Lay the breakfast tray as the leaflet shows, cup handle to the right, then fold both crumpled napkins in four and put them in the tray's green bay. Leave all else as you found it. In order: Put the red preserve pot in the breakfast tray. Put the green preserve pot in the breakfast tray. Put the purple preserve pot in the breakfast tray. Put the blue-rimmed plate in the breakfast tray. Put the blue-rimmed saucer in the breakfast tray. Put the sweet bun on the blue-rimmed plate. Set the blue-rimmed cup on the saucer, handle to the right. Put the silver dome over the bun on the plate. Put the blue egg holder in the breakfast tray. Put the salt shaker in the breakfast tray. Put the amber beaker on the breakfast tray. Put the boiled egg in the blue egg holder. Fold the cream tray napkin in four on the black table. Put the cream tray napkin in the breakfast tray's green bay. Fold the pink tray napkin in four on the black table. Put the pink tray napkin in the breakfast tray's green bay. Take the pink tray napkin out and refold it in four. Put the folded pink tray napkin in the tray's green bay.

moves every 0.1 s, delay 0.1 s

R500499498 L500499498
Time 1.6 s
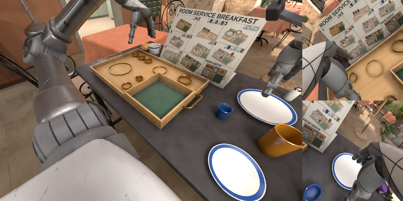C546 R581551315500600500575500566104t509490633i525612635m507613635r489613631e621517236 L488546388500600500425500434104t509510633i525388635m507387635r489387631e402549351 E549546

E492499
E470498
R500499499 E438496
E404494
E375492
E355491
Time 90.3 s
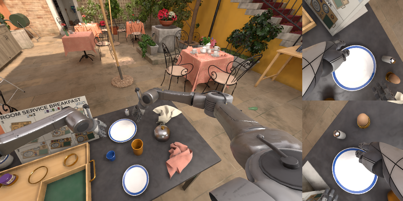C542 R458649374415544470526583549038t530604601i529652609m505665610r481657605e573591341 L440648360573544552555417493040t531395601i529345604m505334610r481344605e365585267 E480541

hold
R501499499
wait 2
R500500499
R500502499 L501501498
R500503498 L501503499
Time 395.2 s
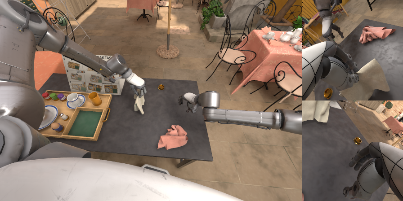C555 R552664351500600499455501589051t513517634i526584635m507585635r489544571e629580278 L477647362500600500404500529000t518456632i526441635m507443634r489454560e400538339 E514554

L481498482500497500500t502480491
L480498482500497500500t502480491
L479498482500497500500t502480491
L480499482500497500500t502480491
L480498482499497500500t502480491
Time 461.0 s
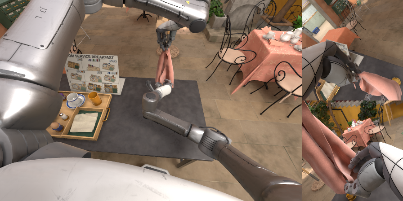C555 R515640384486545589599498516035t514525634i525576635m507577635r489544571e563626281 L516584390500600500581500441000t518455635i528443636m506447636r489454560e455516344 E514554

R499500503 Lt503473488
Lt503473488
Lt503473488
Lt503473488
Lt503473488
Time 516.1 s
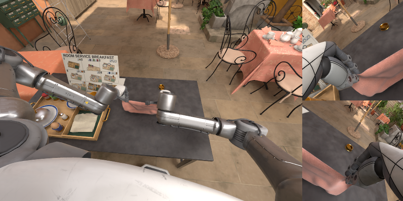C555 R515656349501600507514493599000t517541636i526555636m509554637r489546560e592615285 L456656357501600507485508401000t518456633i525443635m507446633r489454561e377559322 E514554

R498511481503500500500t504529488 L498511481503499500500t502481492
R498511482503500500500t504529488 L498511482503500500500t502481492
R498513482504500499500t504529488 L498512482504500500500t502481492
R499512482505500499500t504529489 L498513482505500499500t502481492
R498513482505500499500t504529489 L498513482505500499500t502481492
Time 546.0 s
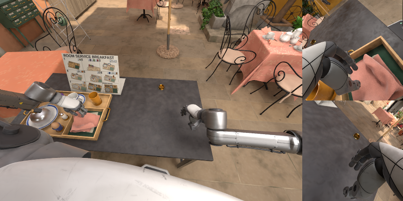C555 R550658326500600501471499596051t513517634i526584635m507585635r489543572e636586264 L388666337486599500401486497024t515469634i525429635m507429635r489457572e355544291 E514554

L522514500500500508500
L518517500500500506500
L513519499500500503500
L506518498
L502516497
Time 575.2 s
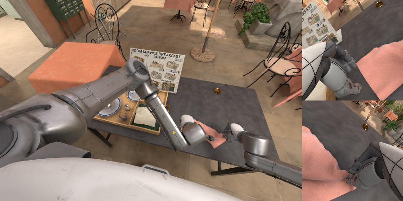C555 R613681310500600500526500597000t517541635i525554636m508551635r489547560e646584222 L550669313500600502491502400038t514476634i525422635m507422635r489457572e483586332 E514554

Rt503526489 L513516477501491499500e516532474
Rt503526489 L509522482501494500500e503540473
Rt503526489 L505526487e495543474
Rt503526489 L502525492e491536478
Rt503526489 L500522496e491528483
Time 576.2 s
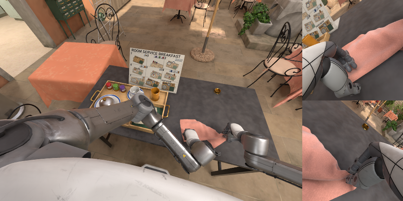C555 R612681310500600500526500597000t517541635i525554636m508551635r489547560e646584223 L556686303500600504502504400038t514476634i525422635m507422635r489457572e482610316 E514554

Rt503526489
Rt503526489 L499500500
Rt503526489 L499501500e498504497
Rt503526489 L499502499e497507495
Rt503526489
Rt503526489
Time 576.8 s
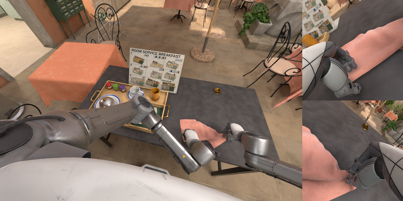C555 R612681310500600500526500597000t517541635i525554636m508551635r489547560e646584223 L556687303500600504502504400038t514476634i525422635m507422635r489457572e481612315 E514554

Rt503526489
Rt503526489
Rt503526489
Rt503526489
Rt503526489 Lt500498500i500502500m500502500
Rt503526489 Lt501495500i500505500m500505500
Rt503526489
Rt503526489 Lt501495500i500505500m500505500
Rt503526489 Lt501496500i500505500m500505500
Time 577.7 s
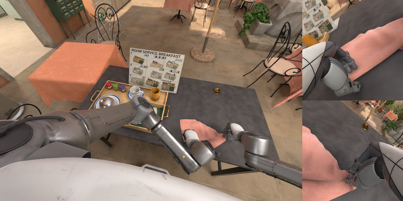C555 R612681310500600500526500597000t517541635i525554636m508551635r489547560e646584223 L556687303500600504502504400028t515471634i525427635m507427635r489457572e481612315 E514554

Rt503526489 Lt501496500i500505500m500505500
Rt503526489 Lt501496500i500505500m500505500
Rt503526489 Lt501496500i500505500m500505500
Rt503526489 Lt501496500i500505500m500505500
Rt503526489 Lt501496500i500505500m500505500
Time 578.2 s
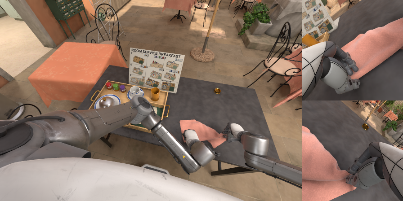C555 R612681310500600500526500597000t517541635i525554636m508551635r489547560e646584223 L556687303500600504502504400014t516465634i525435636m507435635r489457572e481612315 E514554

Rt503526489 Lt501496500i500505500m500505500
Rt503526489 Lt501496500i500506500m500505500
Rt503526489 Lt501496500i500506500m500505500
Rt503526489 Lt501496500i500506500m500505500
Rt503526489 Lt501496500i500506499m500506499
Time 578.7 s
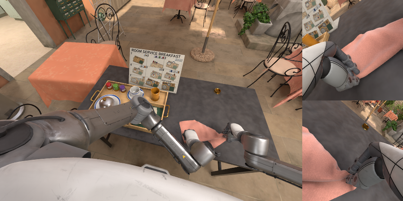C555 R612681310500600500526500597000t517541635i525554636m508551635r489547560e646584223 L556687303500600504502504400002t517460634i526443636m507442636r489457572e481612315 E514554

Rt503526489 Lt501495500i500506498m500506499
Rt503526489 Lt501494500i500505499m500506500
Rt503526489 Lt501493498i499503499m499503498
Rt503526489 Lt502484495i497507498m499508496r500500497
Rt503526489 Lt503475490i496511496m498513493
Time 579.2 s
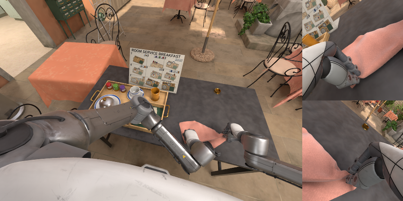C555 R613681311500600500526500597000t517541635i525554636m508551635r489547560e646584223 L556687303500600504502504400000t517460635i526447635m507445636r489457571e481612315 E514554

Rt503526489 Lt503473489i496513495m498513493r500500497
Rt503526489 Lt503473489r500500497
Rt503526489 Lt503473489r500500497
Rt503526489 Lt503473489m503509495r500500497
Rt503526489 L498501500t503473489r500500497
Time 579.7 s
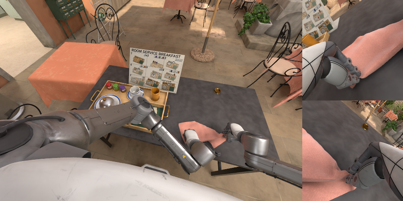C555 R613681311500600500526500597000t517541635i525554636m508551635r489547560e646584223 L556686303500600504502504400000t517459635i527449635m504449634r489457566e481612315 E514554

Rt503526489 Lt503473489r500499497
R499497500t503526489 L499499500t503473489r500499497e498503498
R499496500t503526489 L499497501t503473489r500499497e496505497
R499494500t503526489 L498494501500501500500t503473489r500499498e495505498
R498492499t503526489 L498490502t503473489e495503500
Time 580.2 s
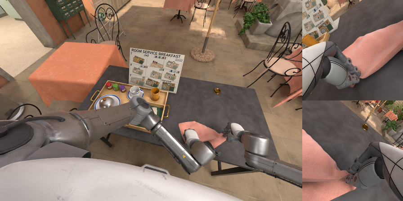C555 R612680311500600500526500597000t517541635i525554636m508551635r489547560e646583223 L556685303500600503502503400000t518453633i526451634m505453632r489455561e479614314 E514554

R498490499501500500500t503526489 L499487502500502500500t502480491r500498499
R499489500t503526489 L499485503t502481492
R499487500t503526489 L500483504501502500500t502481492e503487511
R499485501t503526489 L500482506500502500500t502481491e503484513
R499485502t503526489 L499482510500503500500t502481491e501485513
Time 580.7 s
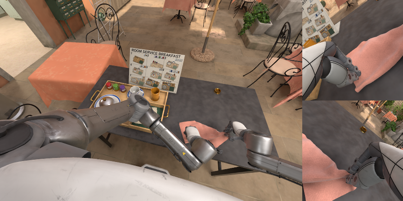C555 R612675311500600501526499597000t517541635i525554636m508551635r489547560e648580222 L556678306500600504499504400000t518452633i527448635m505455631r489454560e479610318 E514554

R500485503501500500500t503526489 L499482512500503500500t500498499i497500499m501493502r500501502e498488512
R499485505t503526489 L499483513500503500500t500497499r500502504e497488512
R500486506t503526489 L500484513500503500500t500496499m501494502r500501502
R500486506t503526489 L500484513500503500500t501496498i499501499r499499498
R500486506t503526489 L501484513500503500500t500500499i500499500m500495503r500499499
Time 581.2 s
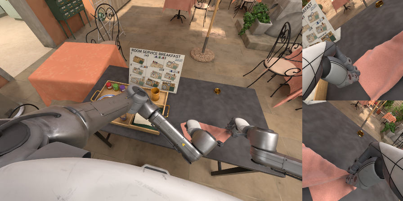C555 R613668314500600502526498597000t517541635i525554636m508551635r489547560e649575223 L556670312500600503493503400000t518454634i525446635m506452632r489455563e477604324 E514554

R501486507t503526489 L500484514500503500500t500501499i501499500r500500502
R501487507t503526489 L500484514500503500500t500500499r500501503
R501487507t503526489 L500484514500503500500r500501503
R500486506501501499500t503526489 L500484513500503500500t500500499i501498500e497485511
R501486506t503526489 L499484513500503500500e497484511
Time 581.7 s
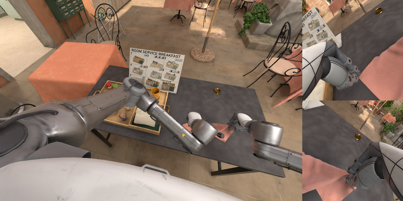C555 R614661318501600503526497596000t517541635i525554636m508551635r489547560e650572225 L557661320500600503487503401000t518455633i526447635m506450633r489455565e474598330 E514554

R501486507t503526489 L500484513501503500500i501497500e496485511
R501487507t503526489 L500485515501503500500
R500487507t503526489 L500485515500503499500
R500486507t503526489 L500486515500503499500
R501487507t503526489 L501487516500503500500
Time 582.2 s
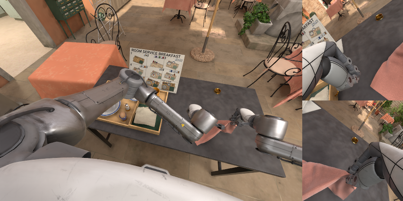C555 R615654322501600503527497596000t517541635i525554636m508551635r489547560e650568227 L558654328501600504482504402000t518457633i526447635m506447635r489455565e472591335 E514554

R501488508t503526489 L502488517500503500500t500499500
R502488509501501500500t503526489 L502489518500503500500
R501489510t503526489 L501491518500503500500m501500500e496487507
R501490511t503526489 L502492518t500499499e497489506
R501491511t503526489 L502493519500502499500e496497503
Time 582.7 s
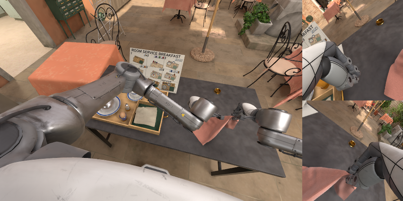C555 R616649327501600503527497596000t517541635i525554636m508551635r489547560e651565230 L560649338500600503477503403000t517457633i526447635m507447635r489455565e470585338 E514554

R502493511t503526489 L502494519500502499500e495500502
R502493512500501500500t503526489 L502495519500502500500e497497502
R501494513t503526489 L503496519501502500500e499495502
R501495513t503526489 L503496519501502499500e499493503
R502497513500501499500t503526489 L503497520500502499500t500498500
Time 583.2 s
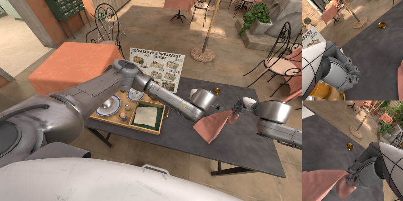C555 R617647333500600503528497596000t517541635i525554636m508551635r489547560e650565234 L562648347500600504474504404000t517457633i526447635m507447635r489455565e468583339 E514554

R502496513t503526489 L503496519500502500500
R502496513501501500500t503526489e498500512 L502496519500502500500
R501497511501501500500t503526489 L502496517
R501497509t503526489 L502497514500502499500
R500497507t503526489 L501497511
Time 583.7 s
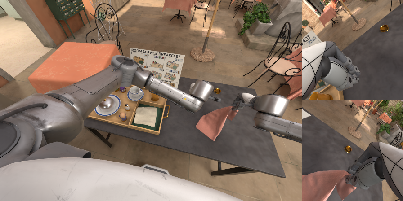C555 R619646340501600503530497595000t517541635i525554636m508551635r489547560e649565239 L564647356500600503471503404000t517457633i526447635m507447635r489455565e467581340 E514554

R501497506t503526489 L501497509
R500498505t503526489 L500498506
R500498503500501500500t503526489 L500499503501501500500
Rt503526489 L499499501
Rt503526489
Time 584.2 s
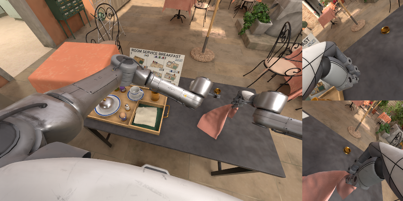C555 R620646342501600503531497595000t517541635i525554636m508551635r489547560e649566240 L564646360500600504469504405000t517457633i526447635m507447635r489455565e468580340 E514554

R498499499t503526489
Rt503526489
Rt503526489
Rt503526489
Rt503526489
Rt503526489
R499498499t503526489e500501502 L499502499e502501500
Rt503526489e500502502 L499505499e502505500
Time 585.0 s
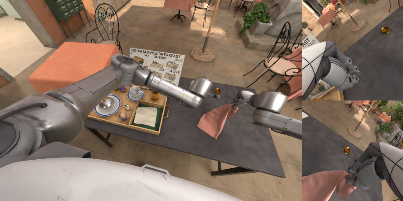C555 R620646342501600503531497595000t517541635i525554636m508551635r489547560e649566241 L564646360501600504469504405000t517457633i526447635m507447635r489455565e468580341 E514554

Rt503526489e501504501 L499509500e501510500
Rt503526489e501505501 L498512500e501514500
Rt503526489e501506500 L498515499e501517500
Rt503526489e501507500 L499517499e501519500
Rt503526489e501508500 L499519499e502520499
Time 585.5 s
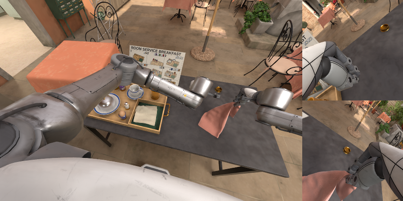C555 R620638342501600504531496595000t517541635i525554636m508551635r489547560e650560240 L564646360501600504469504405000t517457633i526447635m507447635r489455565e468579341 E514554

Rt503526489e501508500 L499520499e501521499
Rt503526489e501508500 L499520499e501522499
Rt503526489e501509500 L498520499e501522500
Rt503526489e501509500 L498519499e501520500
Rt503526489e500509500 L499517499e501519500
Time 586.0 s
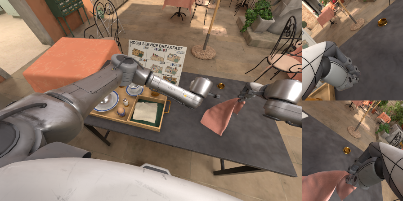C555 R620628342501600504531496595000t517541635i525554636m508551635r489547560e651554239 L564646360501600504469504405000t517457633i526447635m507447635r489455565e468580341 E514554

Rt503526489e500508500 L499515499e502517499
Rt503526489e500507501 L499512499e501514499
R499499499t503526489 L499508499e501510499
R498500499t503526489 L499506499e501507499
Rt503526489
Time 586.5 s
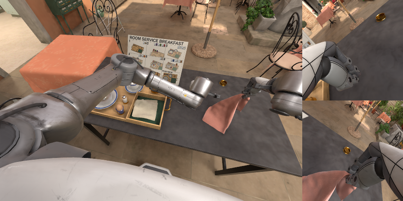C555 R620621342501600503531497595000t517541635i525554636m508551635r489547560e651550238 L564646360501600504469504405000t517457633i526447635m507447635r489455565e468579341 E514554

Rt503526489
Rt503526489
Rt503526489
Rt503526489
Rt503526489
R499499499500499500500t503526489 L499499499t500499500i501495501m500499500
R499499499500498500500t503526489 L499499497500502500500t499508501i502488502m500491501r500501502
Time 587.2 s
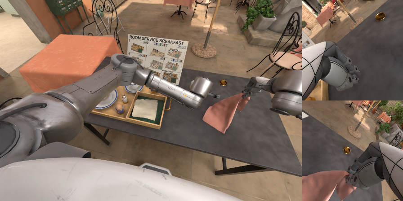C555 R620621342501600503530497595000t517541635i525554636m508551635r489547560e651550238 L564646360501600504469504405000t517457633i526447635m507447635r489455565e468579341 E514554

R500500500500497500500t503526489 L500498495500506500500t497519501i502478503m501479502r500501505
R501500500500495499500t503526489 L502498492500509500500t496523500i502474501m500476500r500501506
R502500500500493500500t503526489 L503498489499512499500i500479499m500482500
R503501500500492500500t503526489 L503498487499514500500t499508500i498493497
R503502501500491500500t503526489 L503498486500516500500t500502500i499495498
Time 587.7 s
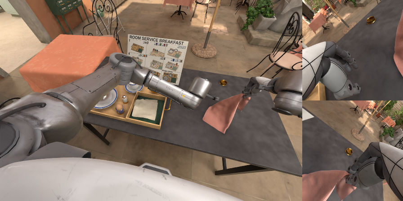C555 R621622343501600503521497598000t517541635i525554636m508551635r489547560e651549237 L566646356501600503454503411043t514480634i527421637m507421635r489456572e465578342 E514554

R503502501500490500500t503526489 L505498485500517500500i499498499e497493503
R503501501500490500500t503526489 L505498485500517500500t500499500e497493503
R503501500500490500500t503526489 L505498485499517500500e497492503
R503501500500490500500t503526489 L504499485499517500500t500499500e496493503
R503502500500490500500t503526489 L504498485499517499500t500499501i500501500e498493503
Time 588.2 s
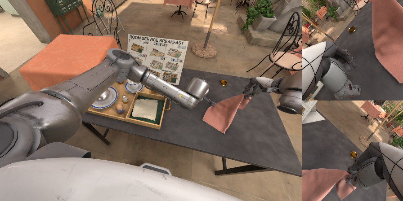C555 R623623343500600503503497600000t517541635i525554636m508551635r489547560e651547236 L569646348501600502429502430044t514479634i526419636m507420636r489456572e464575343 E514554

R503502501500490500500t503526489 L505498485499517499500
R504501501500490500500t503526489 L505498485499517500500t500499500
R503501501500490500500t503526489 L505498485499517500500
R503502500500490500500t503526489 L506498486500517500500
R503501500500490500500t503526489 L507499486500517500500
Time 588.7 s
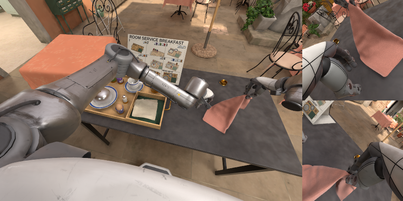C555 R625624344500600503485497599000t517541635i525553636m508551635r489547560e651544237 L572645341502600501411502454042t514478634i526420636m507420636r489456572e464570345 E514554

R503501500500490500500t503526489 L508499486499516500500
R503501501500490500500t503526489 L508500486499516500500
R502502501500490500500t503526489 L510500486499517499500e514486499
R502502500500490499500t503526489 L511500485499517499500
R502501500499490499500t503526489 L512500485500517500500
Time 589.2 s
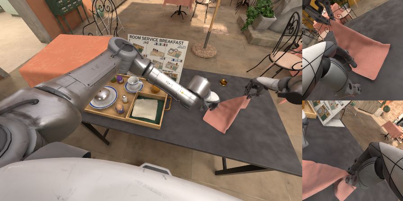C555 R628626345500600503466497594000t517541635i525553636m508551635r489547560e650542239 L578646333502600500401502486042t514478634i526420636m507420636r489456572e469565344 E514554

R502502500499490500500t503526489 L512501484500517500500
R502502501500490500500t503526489 L514501484500517500500
R503502501500490500500t503526489 L515502485500517500500
R504503501500490500500t503526489 L516503485500517500500
R504504501500490500500t503526489 L516503486499516500500
